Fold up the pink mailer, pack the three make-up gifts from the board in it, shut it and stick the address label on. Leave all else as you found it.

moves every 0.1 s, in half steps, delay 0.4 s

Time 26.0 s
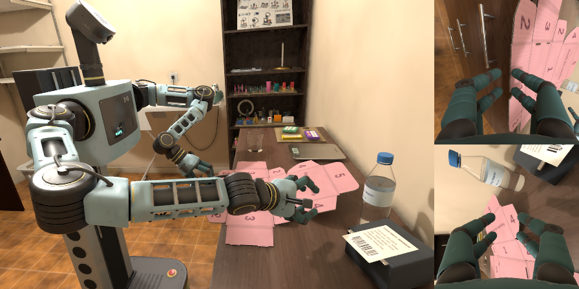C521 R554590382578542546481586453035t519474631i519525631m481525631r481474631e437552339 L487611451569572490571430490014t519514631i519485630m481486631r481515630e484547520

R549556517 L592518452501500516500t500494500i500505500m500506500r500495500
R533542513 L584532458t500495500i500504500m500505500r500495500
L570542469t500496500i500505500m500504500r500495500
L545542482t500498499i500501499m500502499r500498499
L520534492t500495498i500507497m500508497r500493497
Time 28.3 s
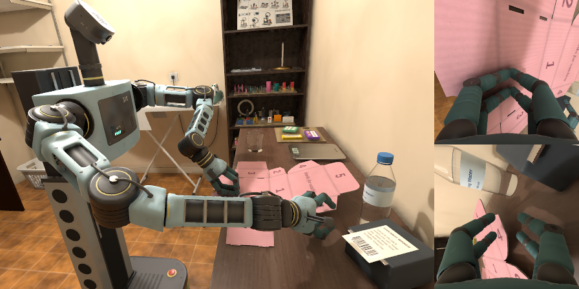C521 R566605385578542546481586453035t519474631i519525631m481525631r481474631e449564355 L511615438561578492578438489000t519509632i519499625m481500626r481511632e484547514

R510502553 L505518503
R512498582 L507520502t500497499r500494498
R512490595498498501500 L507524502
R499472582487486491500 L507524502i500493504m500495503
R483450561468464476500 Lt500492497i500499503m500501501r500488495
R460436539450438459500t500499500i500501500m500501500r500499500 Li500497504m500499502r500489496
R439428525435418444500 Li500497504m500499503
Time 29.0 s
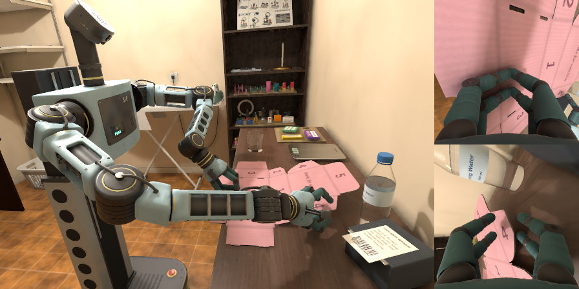C521 R568604395578542546481586453035t519474631i519525631m481525631r481474631e452562358 L511615438562578492578438489000t519509632i519499624m481501625r481511632e484547514

R421430515430406435500t500497500i500503500m500503500r500497500 Lt500491497i500497504m500499503r500488496
R409432509435400430500 Li500498504
R401444503444398433500t500496500i500504500m500504500r500496500 Lt500490497m500499502r500487495
R395454498454398439500i500504499m500503499 Lm500500502
R391464499462404451500t500496500i500505499m500504499r500496500
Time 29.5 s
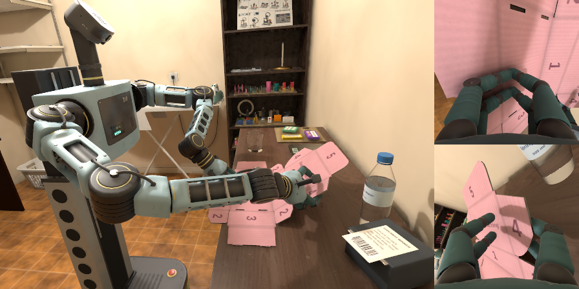C521 R559593404567541562526565428037t519473631i519526631m481528631r481473631e449561353 L511615437562578492578438489000t519510632i519501624m481503625r481512632e484547514

R389474500470418463500i500504499m500503499e479484471 Lt500489496i500498503r500486495
R390486502476434476500t500495500i500506500m500504499r500495500e469484466
R390498504480450483500i500504500e461486460 Li500499503m500500502
R389512506482462489500t500495500i500504500m500503499r500494500
R390524508483470491500t500496500
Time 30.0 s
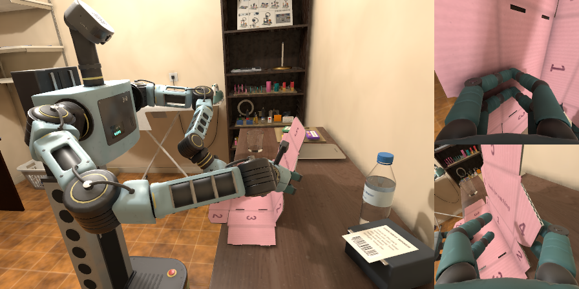C521 R538584405536544582586519452049t519468631i519534631m481536631r481469631e443561347 L511615437562578492577437489000t519510632i519501625m481503626r481512633e484547514

R398532510483478493500t500495500i500503500m500501500r500494500
R413538509486486494500m500498501r500496500 Lt500488496
R436534509491492497500t500498500 Lr500485494
R462524507m500495501
Rm500493501
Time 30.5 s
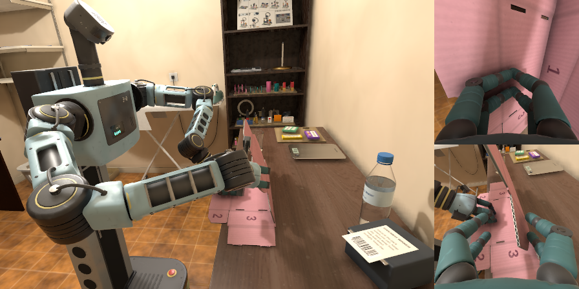C521 R515586406519553583597505475060t519462631i519538631m481545630r481462631e433559338 L511615437562578492577438489000t519510633i519502625m481504626r481512633e484547514

Rm500493501
R502502501m500493500
Rm500493500
hold
hold
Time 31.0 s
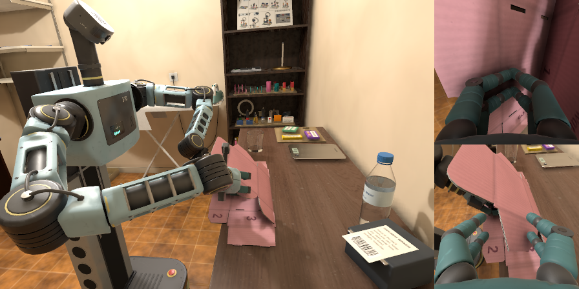C521 R507590408517556581598502478064t519460631i519540631m481544631r481460631e427558335 L511615437562578492577437489000t519510633i519502625m481504626r481512633e484547514

Rm500495500
hold
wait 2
Rm500497500
hold
Rm500498500
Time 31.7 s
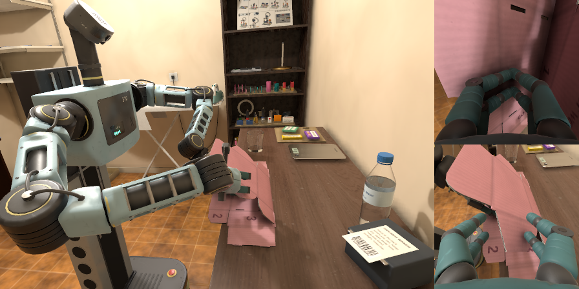C521 R507590408517556581598502478064t519460631i519540631m481539631r481460631e427558335 L511615437562578492577437489000t519510633i519502625m481504626r481512633e484547514

hold
R520492498503500503500t500503500i500495500m500495500r500504500
R556474492508502506500t500506499i500490499m500490499r500509499
R592462485515508508500r500509499
R620462483518518511500t500507499i500491499m500491499r500509499
R630472482520530513500t500507500i500492500m500492499r500509499
R632486479521544515500t500508500i500491499m500491499r500509499
R623502471523558520500t500508500i500490499m500490499r500510499
R611514460525570526500t500500501i500503501m500503501r500498501
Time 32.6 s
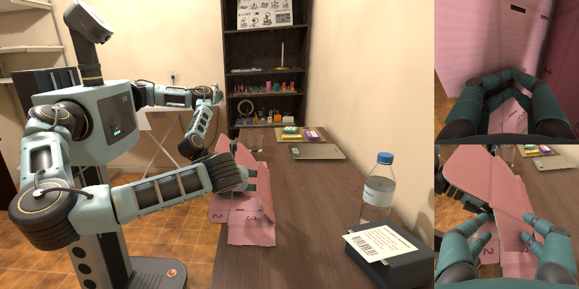C521 R515586406517553583597506477050t519465630i519531630m481531630r481467631e435559340 L511615437562578492577437489000t519510633i519502625m481504626r481512633e484547514

R590522439524570530500t500499501i500505502
R566522413523562529500m500506501e491498490
R529516414505544524500t500495500i500507501m500506501r500494501 L505512503t500489495i500497503m500498501r500486494
R486508439479518519500t500496500i500505500r500495500 L502498506t500494497i500493504m500493503r500492496
R450502471455496516500t500493500i500508500m500507500r500493500 L497482511t500503498i500485506m500483505r500501498
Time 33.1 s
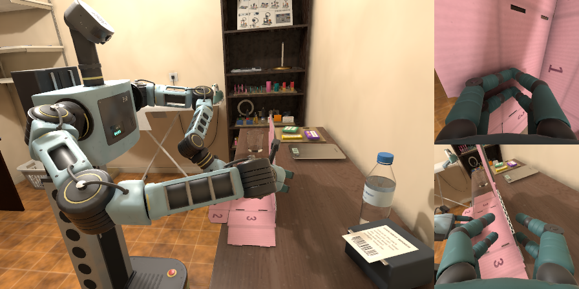C521 R540584400538543582582524449034t519473631i519524630m481524630r481476630e443561347 L511615437562578492577437489000t519510633i519502625m481504626r481512633e484547514

R427496495440484516500m500506500r500494500 L490468516t500506498i500483505m500482504r500504498e502476520
R420496511439486518500t500493500i500507500m500508500r500493500 L477464528499500502500t500509499i500482505m500480504r500507499
R425502527444496523500 L459468544i500484503m500482503
R440516549455516530500t500494500i500506500m500506500r500493500 L446476558501500504500t500508500i500489501m500488501r500508500
R460532575468542539500r500495500 L442482565502500506500m500494500
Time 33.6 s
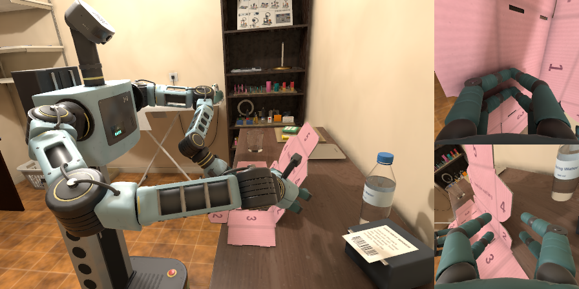C521 R543587388548552571566532432048t519468631i519532631m481531631r481468631e440556342 L511614438561579492578438489000t519510632i519499626m481500627r481512632e484547514

R474542595478562544500t500494500i500506500m500506500r500494500 L441486568502500508500t500507500i500493500m500494500r500508500
R482548608482574545500t500496500 L445488567
R492554611481578541500t500496500i500505500m500505500r500496500 L454494562502500506500t500507500i500493500m500493500r500508500
R504562611475574537500m500503500 L470504553e486496544
R520570609470568532500 L484524538t500504500e490506528
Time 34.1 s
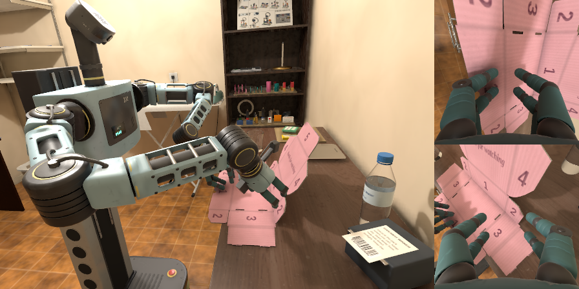C521 R529590395536582544555519419065t519459631i519540631m481540631r481459631e441547340 L502608447559580491579440489028t519522631i519477631m481477631r481522631e483542525

R535580609464562525500 L494550523e495516512
R533574590466548519500 L495558512
R522556560476530509500 L497542505
R506538527
R500528506
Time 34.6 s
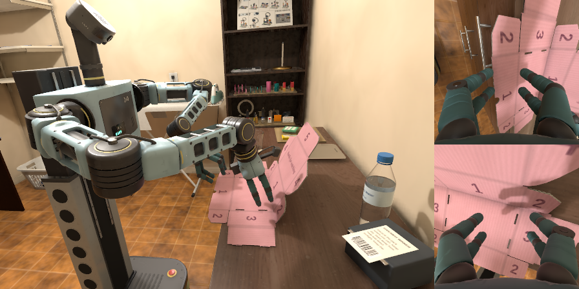C521 R530603416525596514504513401075t519455631i519545631m481545631r481455631e460546363 L496609458557582492581442489043t519530631i519470631m481470631r481530631e481542533

R496522499
R498518499
hold
hold
hold
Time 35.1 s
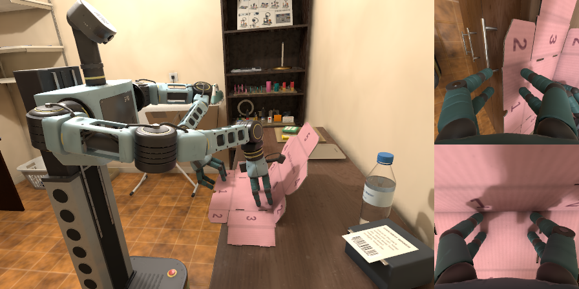C521 R534612426520598497486500401075t519454631i519546631m481546631r481455631e465548377 L495615459557582492581443489044t519530631i519470631m481470631r481530631e481545533

Rr500499501
Rr500498501 L500500500
L502500499
R498518499500500500500m500499501
L501500498
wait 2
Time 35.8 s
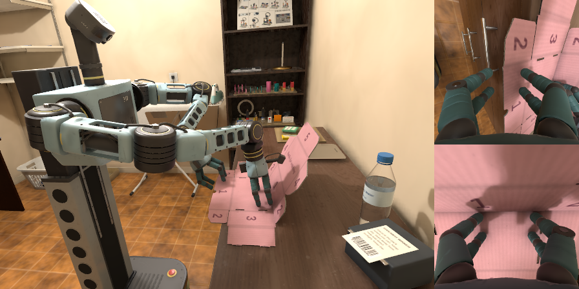C521 R534612426520598497487500401075t519454631i519546631m481546631r481455631e465548378 L496615459557582492581443489044t519530631i519470631m481470631r481530631e481545533

hold
Rr500497501 L514498498
L528496496
L540494494
Rm500499501 L543490496
R498518499 L532470497
L522446498
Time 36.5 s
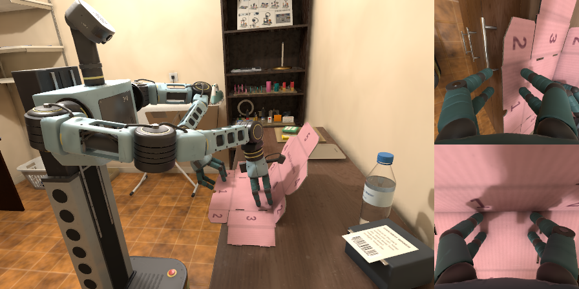C521 R534612426520598497487500401075t519454631i519546631m481546631r481455631e465548378 L497615458557582492581443489044t519530631i519470631m481470631r481530631e481545533

L524426497
Rr500496501 L534422496e499456511
L552428493i500504500m500504500e498458507
L566440491i500505499m500504499e500462500
L576460490i500506499m500506499
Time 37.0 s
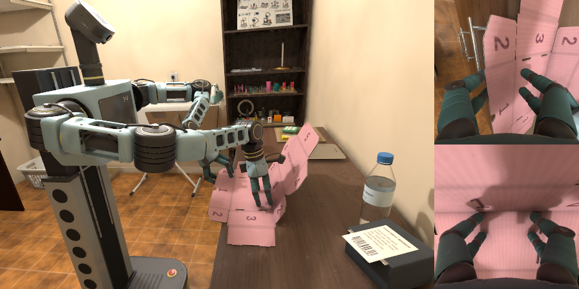C521 R534612426520598497486500401075t519454631i519546631m481546631r481455631e465548378 L503608458557582492581443489047t519530631i519467631m481467632r481530631e481541534

Rm500499500 L580478489i500507499
Rr500496500 L578498489i500508499m500508499
L569510492i500509499
L551514495m500508499
Li500508499m500507499
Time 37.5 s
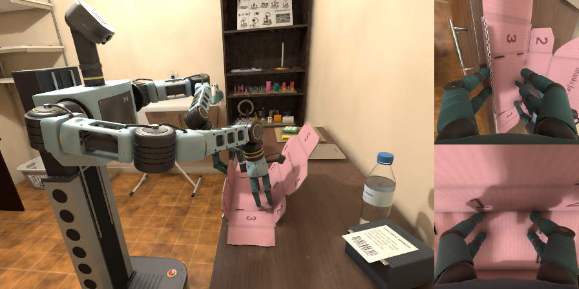C521 R534612426520598497486500401075t519454631i519546631m481545631r481455632e465548378 L516598456556582492581443489048t519530631i519466631m481466632r481530631e481535534

Li500507499m500506499
hold
Lm500502499
Lm500501500
Li500503500m500499500
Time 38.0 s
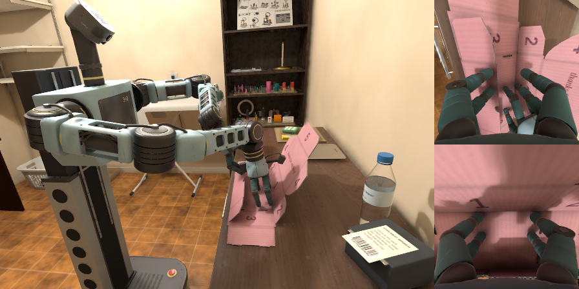C521 R534612425520598498486500401075t519454631i519546631m481545631r481454631e465548378 L525599455556582492581443489043t519530631i519471631m481472631r481530631e482536532

Li500502500m500497501
Rm500500501 Lm500496501
L500502500i500501500m500496501
hold
L496500501
L478492502i500501500
L457486504i500499500
Rr500496500 L440486508
L431494508i500497501
Rm500500501 L430508509e497498509
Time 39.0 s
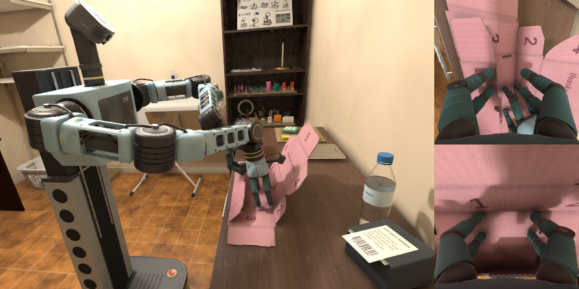C521 R534612425520598497486500401075t519454631i519546631m481545631r481454631e465548378 L524599455557582492581443489041t519530631i519472631m481470631r481530631e482536532

R494514502 L432516510t500504500i500493501m500496500r500504500
R484496517502498506500 L434498516497502503500
R470478534501498510500 L432472525493504506500t500505500i500494500m500495500r500505500
R447476545502498514500 L430450531490506507500t500505500i500495500m500494500r500506500
R428482547502500514500r500501500 L434442537488508510500t500505500i500495500m500494500
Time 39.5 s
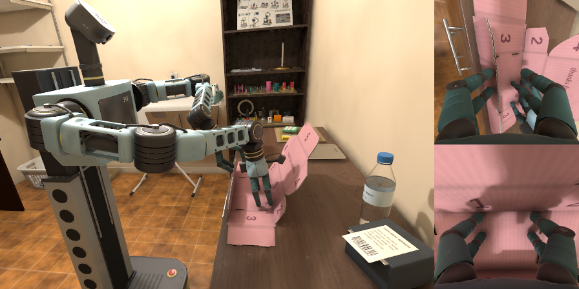C521 R534612425520598497486500401075t519454631i519546631m481545631r481455631e465548378 L513598456557582492581442489044t519530631i519470631m481470631r481530631e481535535

R415496542503500516500m500500499r500503500 L457456544490508516500t500506500i500494500m500493500r500506500
R411504539503500516500 L485476555492508523500t500505500i500495500r500505500
R421504530 L507492565492506528500t500506500i500494500m500494500r500507500
R430504519 L517496570493506531500t500505500i500494500m500495500r500506500
R438502510501502504500 L519498571493506531500t500506500i500493500m500493500r500507500
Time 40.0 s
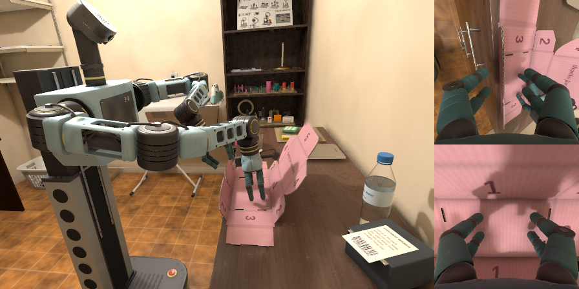C521 R527610432513599498487500401075t519454631i519546631m481546632r481451631e466547379 L501593461554583486582444489057t519537631i519463631m481463631r481537631e477533543

R443500505 L519500570492506530500t500506500i500494500m500494500r500506500
R444500502 L519512557493504525500
R451500498 L519528542495504518500
R487498479499500496500 L518546524497502511500e492506507
R530494455499500490500 L516560510e505510496
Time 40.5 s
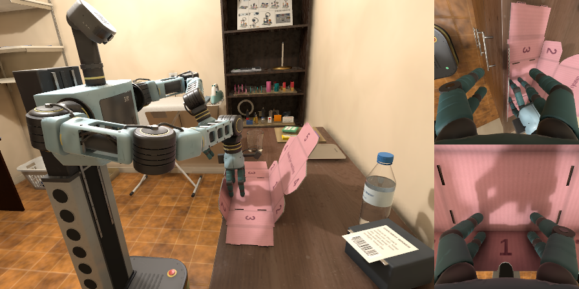C521 R511610438507600499487500401075t519454631i519546631m481546631r481454631e464548374 L501590475535591479592462487076t519546631i519454632m481454631r481546632e463533562

R564492435497500484500 L515566500
R575494430497500482500 L515564495
R554502442497500484500 L510548497
R528512462498500486500 L504526499
R508518479499500490500
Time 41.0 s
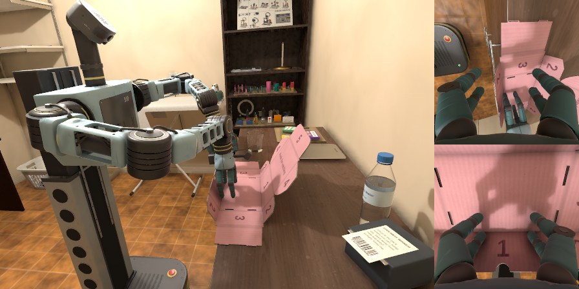C521 R508610434510600499486500401075t519454631i519546631m481546631r481454631e463548369 L505598482524594475595472486082t519549631i519451632m481451631r481549632e460536564

R500518492
R497518497
R498518499
hold
hold
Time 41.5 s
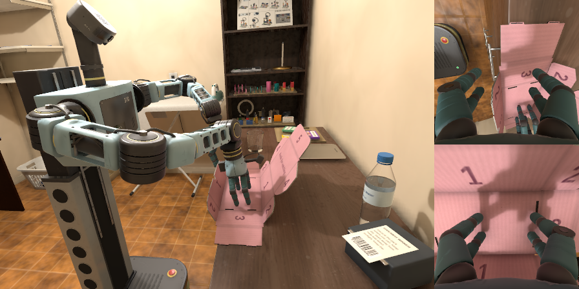C521 R517612425519598497486500401075t519454631i519546631m481546631r481454631e461548365 L507605481524594475595472486082t519549631i519451632m481451631r481549632e461538563

hold
hold
hold
L499498496
Rm500499502
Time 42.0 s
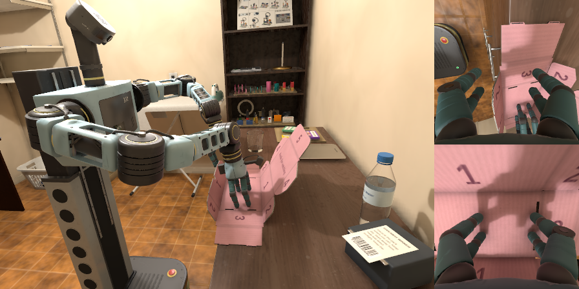C521 R517612425519598498486500401075t519454631i519546631m481546630r481454631e461548366 L506605482525594475595471486082t519549631i519451632m481451631r481549632e461538563

hold
Rr500501501
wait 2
L510502499500498494500t500503500i500497500m500497500r500503500
L524502497498498488500
L555500490499498496500m500497500
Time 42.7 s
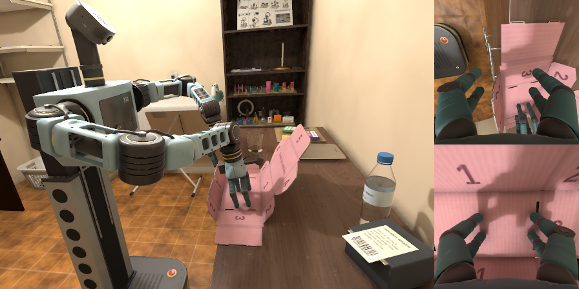C521 R517612425519598497486500401075t519454631i519546631m481546631r481454631e461548366 L506605481525594475595471486082t519549631i519451632m481451631r481549632e462538563

L582494480500500508500
Rm500499500 L584498458503500518500
L566502441504500520500
L537504435504498513500m500501500
L513504440504498507500
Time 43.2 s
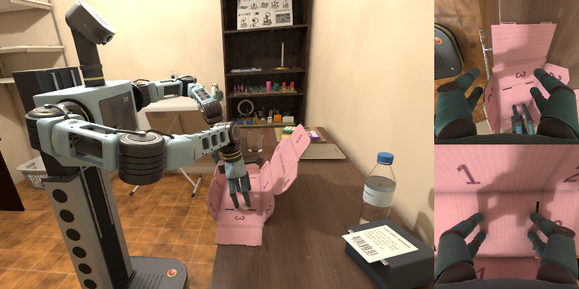C521 R517612425519598497486500401075t519454631i519546631m481546632r481454631e461548366 L513605480527593475594470487087t519552631i519449632m481448631r481551632e464538560

L501502448505498503500
L496502459m500502500
L505504503499498504500
L515506550493500511500e483502528
L525510589486502517500
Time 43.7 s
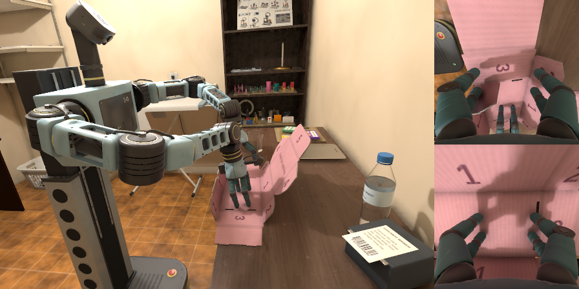C521 R517612425519598497486500401075t519454631i519546631m481546631r481454631e461548366 L521606469517596478597480487087t519552631i519449632m481448631r481551632e475538546

Rm500499501 L534510605485502519500
L561510592485502521500m500499500
L590510569489500520500
L593512526492500515500
L576512490497500509500
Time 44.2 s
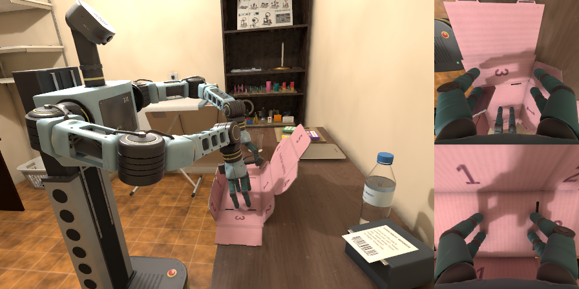C521 R517612425519598497486500401075t519454631i519546631m481546631r481454631e461548366 L524607478510596474598486487087t519552631i519449632m481449631r481551632e472539551

L541508456499500504500
L507504441
L464500457503500503500
L428496482504500505500t500502500i500497500m500498500r500503500
Rm500498501 L409492496506500505500
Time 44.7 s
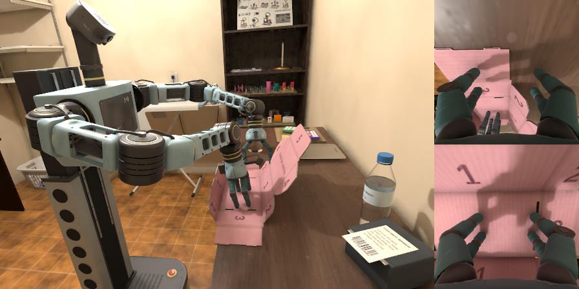C521 R517612425519598497486500401075t519454631i519546631m481546631r481454631e461548366 L539609484499595468599497487087t519552631i519449632m481448631r481551632e477543542

L410488493509500502500t500501500i500499500m500499500r500501500
L432492468514500498500i500500499
Rr500501501 L457496442518500499500i500499499m500501500r500499500e518480470
L478500425522500498500t500496501i500505501m500507501r500494501
L486500419524500497500t500494500i500509501m500511501r500490501
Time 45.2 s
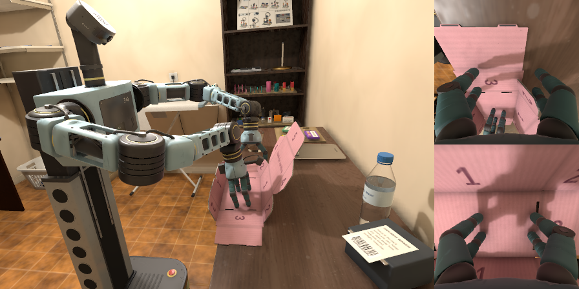C521 R517612425519598497486500401075t519454631i519546631m481546631r481454631e461548366 L529609479498595470599498487091t519553631i519447632m481447631r481555631e476542545

L489502420524500497500t500496500i500507501m500507501r500492501
L489504422524500497500t500502500i500498500m500498500r500501500
L492504438518502499500t500507499i500492499m500491499r500507499
L495504456514502498500i500491499m500489499r500509499
Rm500497500r500501500 L496504472508500500500t500506500i500492499m500487499r500511499
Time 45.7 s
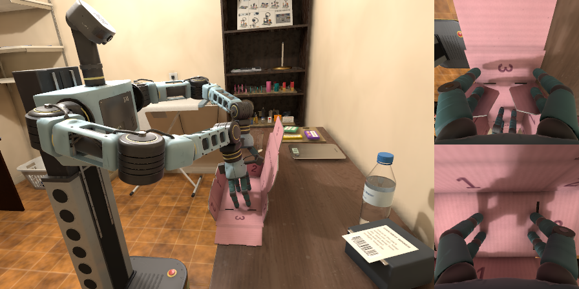C521 R517612425519598497486500401075t519454631i519546631m481546631r481455631e461548366 L522608467500599485599498488079t519548632i519453632m481454632r481549632e480538537

R498516499 L496504480506500500500t500504500m500489499r500509499
Lm500491499r500508499
hold
Rm500498501r500502501 L499502496m500496499r500504499
hold
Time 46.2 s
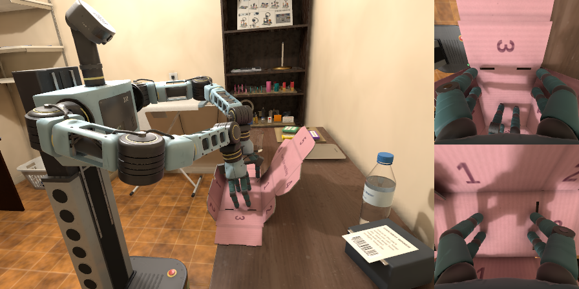C521 R517612425519598497486500401075t519454631i519546631m481545631r481454631e461548366 L520609458501600495599499487096t519556631i519444631m481444631r481556632e483537527

Rr500503501 Lm500498499r500502499
Lm500499499r500501499
L500500500m500500499r500500499
Lm500501499
Lm500502500r500499500
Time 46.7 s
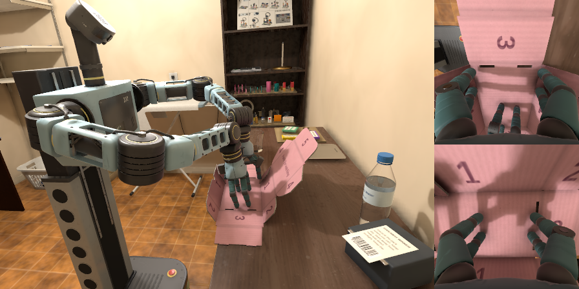C521 R517612425519598497486500401075t519454631i519546631m481545631r481454631e461548366 L520609457500600496599499487099t519558631i519443631m481438631r481561631e484537524

Rr500503501 Lr500499500
Lm500502500r500498500
L499502502r500498501
hold
Lm500500501r500499501
